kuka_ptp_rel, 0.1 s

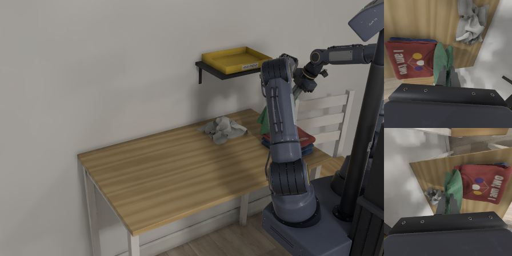R joints 21 19 21 92 -18 48 -85, 545 -262 218, 39 20 -90, -92 8 -38, 7. L joints -41 50 4 67 -33 57 -33, 544 -146 219, 40 -13 -91, 92 5 39, 8. Torso joints 436. Base. Camera -737 1049 985, 75 -46 -47, -51 -86 2

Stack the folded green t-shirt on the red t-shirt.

R: PTP_REL {A1 0.71, A2 -1.19, A3 -0.06, A4 2.79, A5 0.32, A6 -2.27, A7 -0.19}
R: GRIP(6.4)
L: PTP_REL {A1 -0.99, A2 -0.70, A3 -0.73, A4 2.73, A5 -0.81, A6 -1.77, A7 2.15}
L: GRIP(6.2)
